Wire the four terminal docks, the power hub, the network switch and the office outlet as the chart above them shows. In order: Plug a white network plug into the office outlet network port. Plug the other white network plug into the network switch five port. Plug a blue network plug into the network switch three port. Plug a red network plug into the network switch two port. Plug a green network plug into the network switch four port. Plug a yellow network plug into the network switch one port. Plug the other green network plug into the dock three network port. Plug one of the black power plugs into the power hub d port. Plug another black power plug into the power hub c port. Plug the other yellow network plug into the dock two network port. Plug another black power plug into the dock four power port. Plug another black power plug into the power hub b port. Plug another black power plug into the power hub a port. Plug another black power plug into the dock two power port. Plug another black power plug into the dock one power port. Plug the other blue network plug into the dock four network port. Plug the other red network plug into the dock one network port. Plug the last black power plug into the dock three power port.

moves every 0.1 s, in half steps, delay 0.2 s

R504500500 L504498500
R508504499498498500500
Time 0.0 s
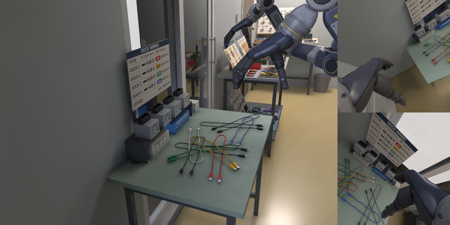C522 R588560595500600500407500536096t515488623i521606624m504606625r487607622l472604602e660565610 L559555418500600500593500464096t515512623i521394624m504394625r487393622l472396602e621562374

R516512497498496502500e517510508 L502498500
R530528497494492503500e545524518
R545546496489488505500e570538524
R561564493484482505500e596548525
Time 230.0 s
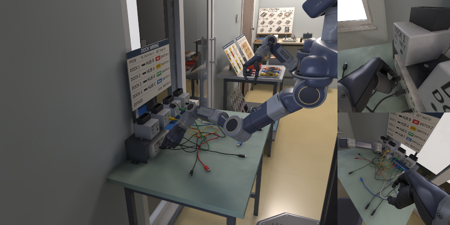C522 R614610618499593463400500502015t515526624i516568625m507544574r490541566l479539560e693618627 L487670549448582522540501592000t513461622i516441626m506454562r489457556l478458551e566627497

hold
L494500503t508467482i509543474
L498500500t508470484i509541476
L500500496t507471485i508539478
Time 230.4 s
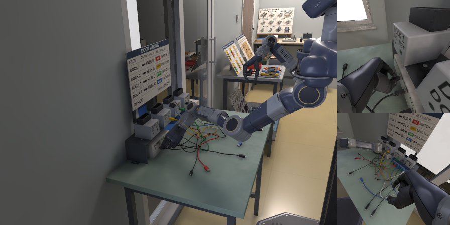C522 R614611618499593463400500502015t515526624i516568625m507544574r490541566l479539560e693618627 L487670549448582522540501592000t511460622i515440626m506454562r489457556l478458551e566626498

L503500492t507472487i508538480
Lt506473487i507536481
L502498496t505473487i507535482
Li507534483
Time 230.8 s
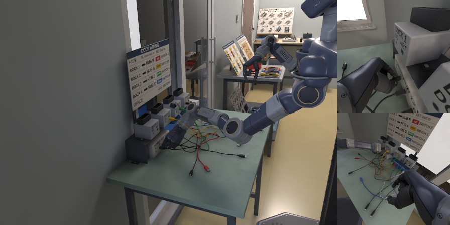C522 R613611619499593463400500502015t515526624i516568625m507544574r490541566l479539560e693618627 L487670549447582523540500591000t513462623i516442626m506454562r489457556l478458551e567628496

Lt504473487i506533483
hold
Lt503480492i505527488
L502500496t503478491
Lt504475489i506530486
Lt503476490i505528487
Lt504474489i506529486
Lt504472487i506532484
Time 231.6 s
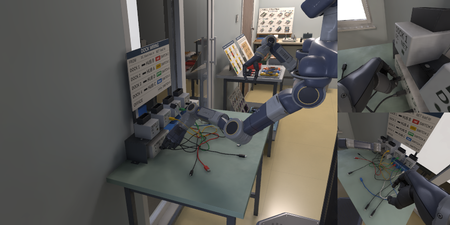C522 R613611619499593463400500502015t515526624i516568625m507544574r490541566l479539560e693618627 L488670548447582523541500591000t513463623i516442626m506454562r489457556l478458551e567628495

hold
Lt502485495i503517494
Lt500501500i499500500
Lt500502500i499499500
Lt500503500i499498500
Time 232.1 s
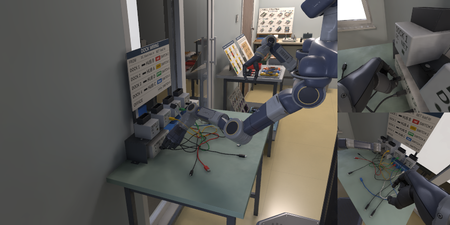C522 R613611619499593463400500502015t515526624i516568625m507544574r490541566l479539560e693618627 L488670548447582523541500591000t513463623i516442627m506454562r489457556l478458551e567628495

Lt500503500i500497500
Lt500507500i499491499m500500502r500501502l500500501
Li499492499m500502506r500502505l501503503
Lt501504501i499496499m500501504r500501504l501501504
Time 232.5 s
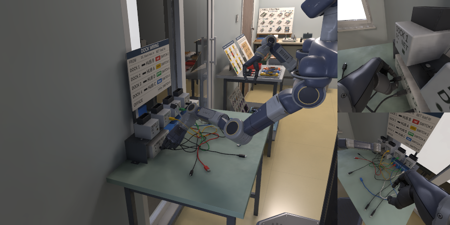C522 R613611619499593463400500502015t515526624i516568625m507544574r490541566l479539560e693618627 L488671548447582523541500591006t513467624i516439627m506454562r489457556l478458551e567629495

Lm500501506r501503504l501502504
Li500501500m500499504r501502504l501500505
Lt501500500m500499504
L500498498m500500502r500500502
